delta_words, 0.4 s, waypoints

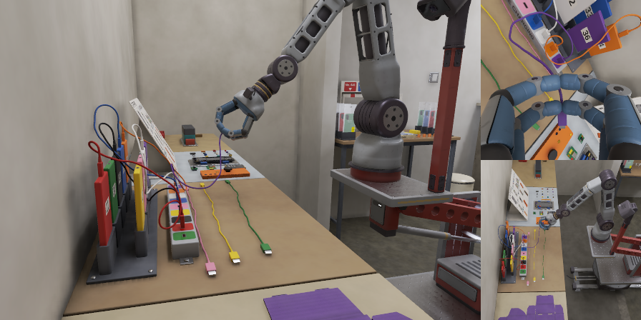R -53 127 960, -69 70 -19, -72 -62 32, 0, tips 18 -6 131, 18 5 132, -18 8 131, -18 -7 131. Base. Camera 310, 0 21 98, 100 0 0

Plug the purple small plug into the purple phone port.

R left 46 up 46 near 24 tipnear 20 cw 12 tipleft 13t500511492i500484489m500486491r500514490 B500500500
